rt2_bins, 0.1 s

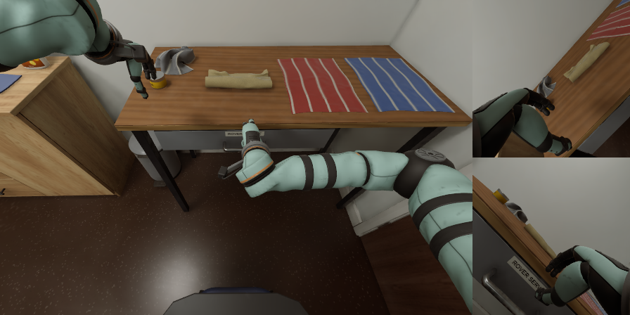R 581 -34 118, 58 0 -81, 81 0 58, 31, tips 13 17 104, 18 61 105, 4 61 105. L 598 202 282, 9 0 -100, -100 0 -9, 52, tips 13 -7 105, 18 -72 105, 3 -71 105. Base. Head 0 39. Camera 212 1 525, 59 0 -81, 0 -100 0

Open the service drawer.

0 127 128 117 129 126 128 160 128 129 128 128 128 128 128 128 128 128 128 128 128 128 128 88 128 128 128 128 128 128 128 128 128 128 128 128 128 128
